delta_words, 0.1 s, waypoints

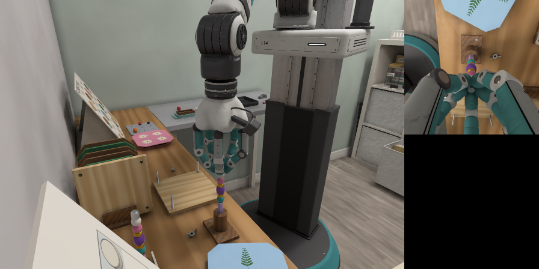R 32 268 473, 0 100 0, -89 0 45, 9, tips 0 -13 146, 12 -4 146, 7 10 146, -8 10 146, -12 -5 146. Camera 444, -1 38 92, 100 2 0

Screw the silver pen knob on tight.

R right 0 cw 37 close 9t500502499i495502497m496497497r502496498l505501497
